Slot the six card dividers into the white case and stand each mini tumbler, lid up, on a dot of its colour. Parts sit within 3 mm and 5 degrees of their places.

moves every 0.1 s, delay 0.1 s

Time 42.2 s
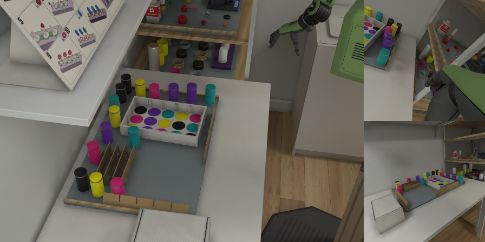C542 R609761658500600500415500553096t515488623i521606624m504606625r487607622e667654670

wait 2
Ri501500500r500489501
Ri502500500m501500500r500458494
Rm502500500r502437467
Rm502500500r503449447
Ri501500500r502477457
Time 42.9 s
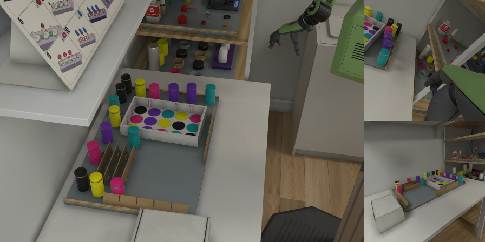C542 R609761658500600500415500553096t515488623i523605624m505606625r488551603e667654670

Rr501496479
Rr500499493
Rt500501500i500499500m500499500r500500495
R502499507502503502500t500509501i500488501m500491500
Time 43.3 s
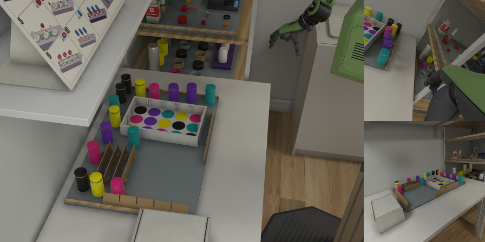C542 R609761658500600500415500553096t515488623i524605624m506606625r490540570e667654670

R505497519504507505500t500511501i500485501m500488500
R511497529506511508500t500515501i500487500m500488500r500500499
R518500535507515510500t500512500i500489500m500488500
R522505533506517509500t500513500i500488500m500488500
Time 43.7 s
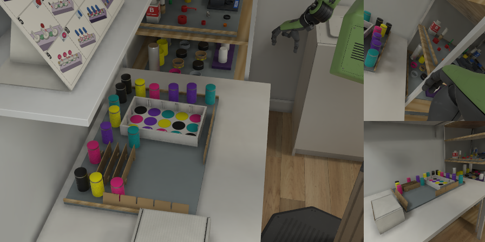C542 R610760665494600505421492560079t515499624i524591625m506595625r490540567e679660670

R523511526504518508500t500513500i500487500m500488500
R521518517502518506500t500513500i500488500m500488500e554576462
R518526508500518505500t500511500i500488500m500488500e542583453
R513534500498516503500t500509500i500488500m500488500
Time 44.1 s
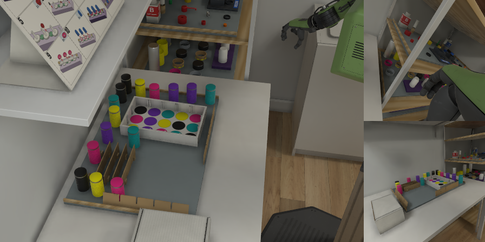C542 R620766677485598515443479579044t515517624i524574625m506578625r490540566e711695653

R508539494496513502500t500509500i500488500m500488500
R502544489494510501500t500510500i500495500m500488500
R496549486492508501500t500509500i500496500m500495500
R493548485492505501500t500504500m500496500
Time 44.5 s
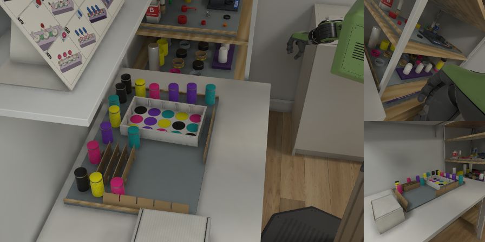C542 R623783674485598510458484589020t515528625i524563626m506563626r490540566e712727630

R493542487494502500500t500499500i500499500
R496529492496500500500t500506498i500496499m500495498r500500499
R499514496t500502500i500499500m500499500r501500500
Rt500506499i500497499m500498499r500500499
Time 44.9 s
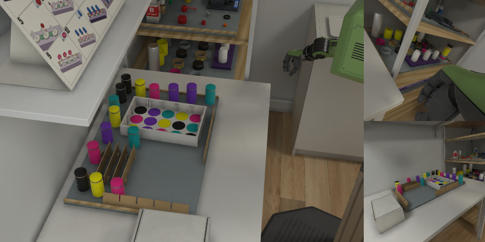C542 R621799670484599503461491592012t515533624i524560625m506560625r490540566e706738619

Rt500499501i500502501m500502501r500500501
R500500500i500501500
B500500502
B500500508
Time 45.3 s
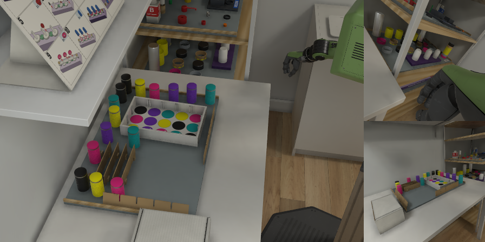C542 R621799670484599503461491592012t515534624i524560626m506561625r490540566e706738619

B500500518
B500500528
B500500538
R499500500 B500500547
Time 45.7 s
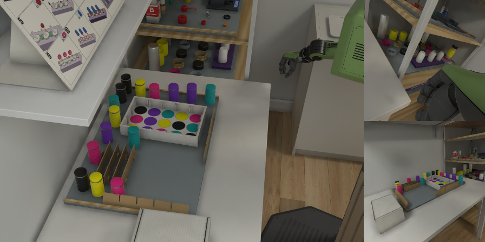C542 R615799668484599502457491590013t515533625i524560625m506561625r490540566e703738621

R499500499 B500500556
R499500499 B500500562
R499499499 B500500568
B500500574
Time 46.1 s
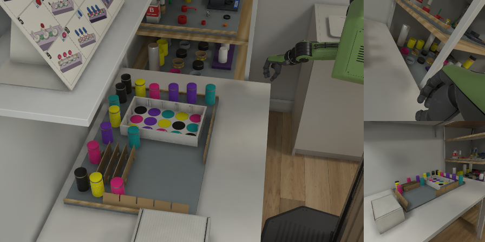C542 R593799659484599499441491581013t515533625i524560625m506561625r490540566e685738630

B500500579
R499500500 B500500581
B500500583
B500500583
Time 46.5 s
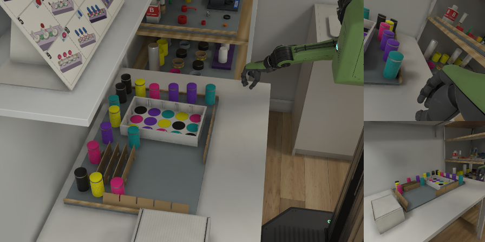C542 R571799645484599496426491567013t515533625i524560625m506561625r490540566e669738634

B500500583
B500500581
B500500578
B500500573
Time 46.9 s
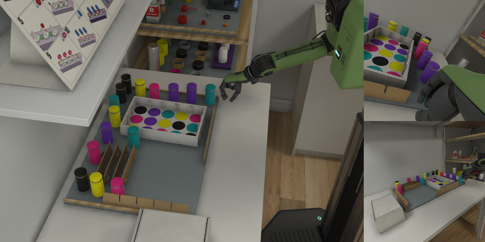C542 R548799622486599493412491548013t515533625i524560625m506561625r490540566e647738635

B500500567
B500500560
R501500500 B500500553
B500500545
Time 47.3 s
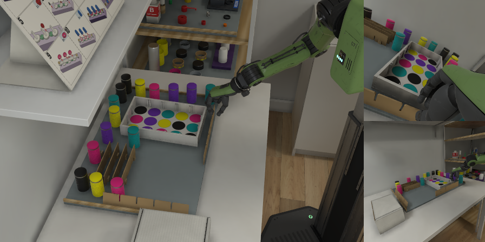C542 R534799597488599490404491527013t515533625i524560625m506561625r490540566e625738631

B500500536
B500500526
R500500501 B500500515
R501500502
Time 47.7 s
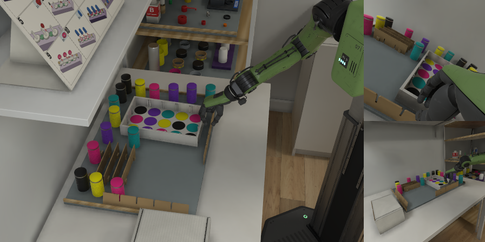C542 R529799586489599489402491518013t515533625i524560625m506561625r490540566e619738629

hold
hold
hold
hold
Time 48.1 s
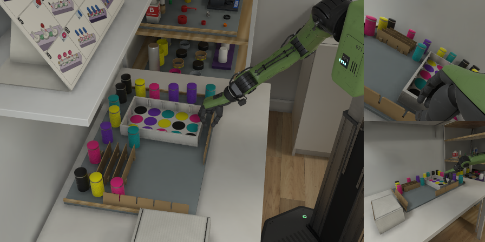C542 R529799585489599488402491517013t515533625i524560625m506561625r490540566e618738629

R501508504499501499500
R502516508499502499500
R502523507498501499500
R501524502499500499500
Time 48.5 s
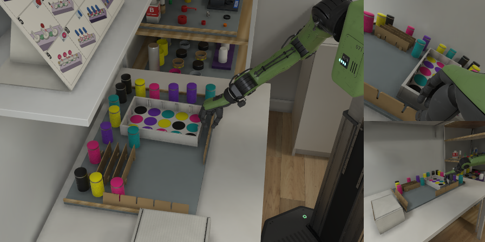C542 R530805588490599487402492519013t515533625i524560625m506561625r490540566e619739628

R500516499
hold
hold
hold
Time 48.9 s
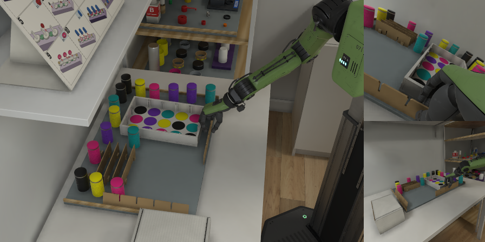C542 R530808587491599487402493519012t515533625i524560625m506560625r490540566e620741626

hold
Rm501502501
Rt500506500i498497500m499500500
Rm499497500
Rt501507499
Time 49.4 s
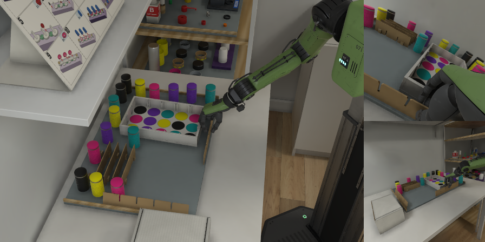C542 R530809587491599487402493519009t515535625i523559625m506560625r490540566e620741626

Ri499497500
hold
Ri499496499
Rt500502500i499495499
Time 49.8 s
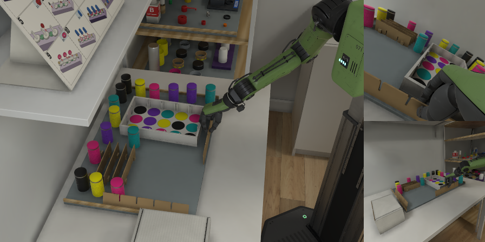C542 R530809587491599487402493519002t516540624i521556625m505557625r490540566e620741626

R500500500t500503499i499495498
Rt499505499i500494498
Rt500507498i500494497
Rt500508498i500494498
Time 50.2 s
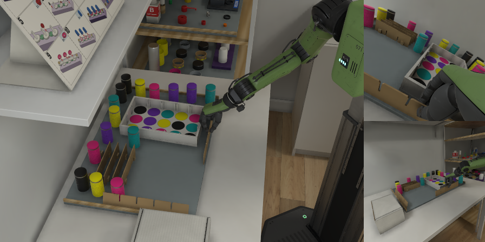C542 R530809587491599487402493519001t515540624i521554625m505557625r490540566e620741626

Rt500509497
hold
R500498500
R500486500
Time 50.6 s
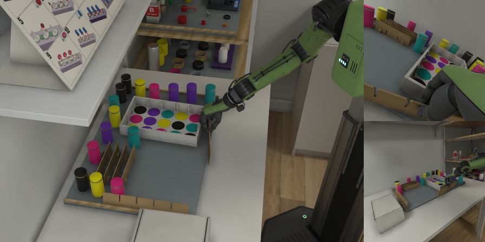C542 R530809587491599487402493519000t515541624i521554625m505558626r490540566e620741626

R500472501501501501500
R496459505501503502500
R491455510502506503500
R484462517502511503500
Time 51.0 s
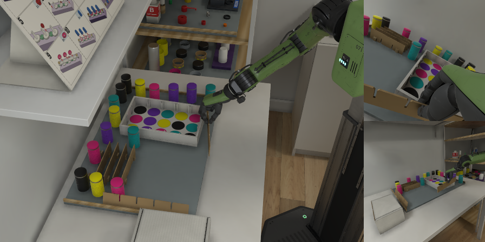C542 R528796589488599489403490522000t514541624i521554625m505558626r490540566e617735632

R478473522502516502500
R475484525501519502500
R475491526501519502500
R476494527501519501500
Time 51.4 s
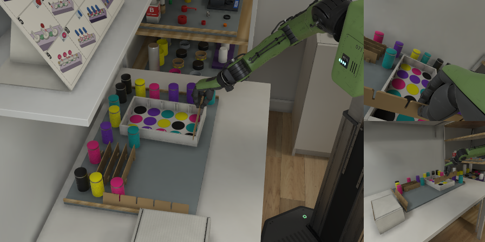C542 R518785600482598495412486546000t514541624i521554625m505558626r490540566e606729637

R478496527501519501500
R480497527500519501500
R481497526500519501500
R483497525499519501500
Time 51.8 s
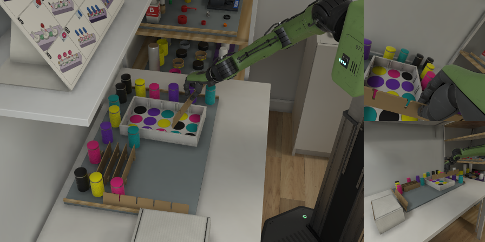C542 R509784611480598500429485569000t514541624i521554625m505558626r490540566e600731633

R485497524499519501500
R487497524499519501500
R488496523499519501500
R490496522499519501500
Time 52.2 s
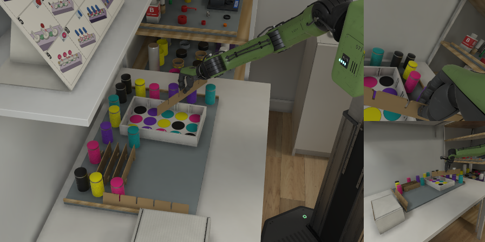C542 R503784621479598505451486586000t514541624i521554625m505558626r490540566e593732629

R491496520499519501500
R493495519499519501500
R494495518499519502500
R495495517499519501500
